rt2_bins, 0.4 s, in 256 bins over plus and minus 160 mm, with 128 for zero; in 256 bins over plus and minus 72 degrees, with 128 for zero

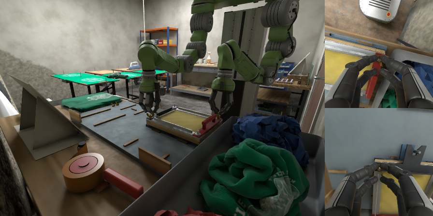R 591 -158 102, -1 0 -100, -100 -10 1, 3, tips 18 -9 147, 18 10 147, -18 10 147, -18 -10 147. L 399 90 103, 10 0 -100, -22 98 -2, 3, tips 18 10 146, 18 -9 147, -18 -10 147, -18 9 147. Base. Camera 1073 334 356, -71 -62 -33, -65 76 -1

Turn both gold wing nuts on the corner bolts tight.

0 128 128 128 128 128 219 248 128 128 128 128 128 128 128 128 128 128 128 128 128 128 128 120 131 218 247 128 128 128 128 128 128 128 128 128 128 128 128 128 128 128
